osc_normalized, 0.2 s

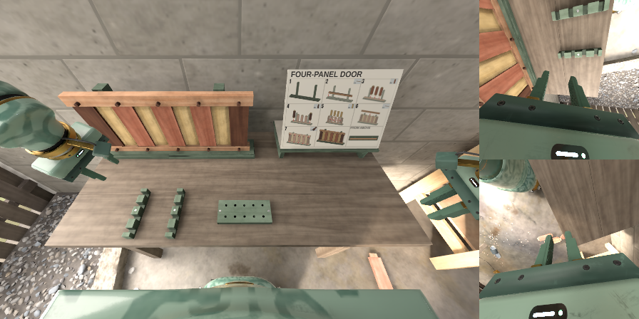R 286 -438 248, 0 0 -100, 98 -19 0, 24. L 388 343 262, 25 6 -97, -91 37 -21, 39. Base. Head 0 51. Camera 142 0 606, 62 0 -78, 0 -100 0

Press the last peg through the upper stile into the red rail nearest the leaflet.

[0.000, 0.000, 0.000, 0.000, 0.000, 0.000, 0.56, -0.153, 0.141, -0.022, -0.037, 0.074, 0.197, 0.29, 0.000, 0.000, 0.000, 0.000, 0.000]
